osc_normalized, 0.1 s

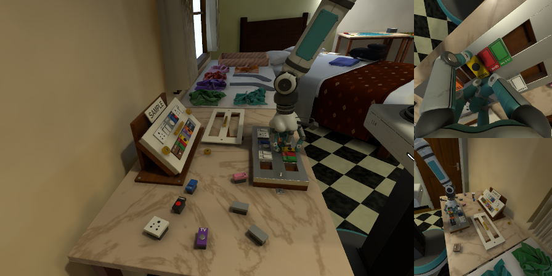R 391 -124 840, -9 1 -100, 100 1 -9, 36, tips 0 -46 151, -20 7 90, 8 14 148, -8 14 148, 14 4 117. Base. Camera 542 583 1294, 17 -84 -51, -99 -17 -5

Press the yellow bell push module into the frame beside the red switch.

[0.000, 0.000, 0.000, 0.000, 0.000, 0.000, 0.73, 0.000, -0.028, 0.006, 0.000, 0.000, 0.000, 0.000, 0.000, 0.000, 0.000, 0.000, 0.000, 0.000, 0.000, 0.000, 0.000, 0.000, 0.000]
